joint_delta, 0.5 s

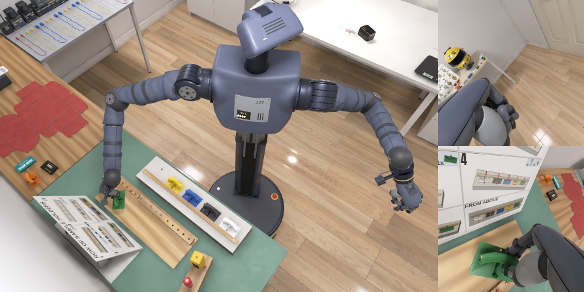R joints 3 71 -40 82 -133 62 -73, 329 -585 113, -10 24 -97, -1 -97 -24, 1, tips 14 36 124, 23 51 125, 7 52 125, -10 42 56, -22 41 51. L joints -44 42 53 125 40 -75 36, 302 565 343, 0 0 -100, -75 -67 0, 0, tips 21 -44 80, 18 -47 124, 6 -44 74, -10 -40 66, -22 -38 60. Torso joints 940. Base. Camera 836 36 1444, -53 -12 -84, -17 98 -3

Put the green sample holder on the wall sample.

R513425527583475746920499t502514496i498492497m499495497r500500500l500500500 Lt501500500i499498501m500500500r500501500l500500500 B500500500
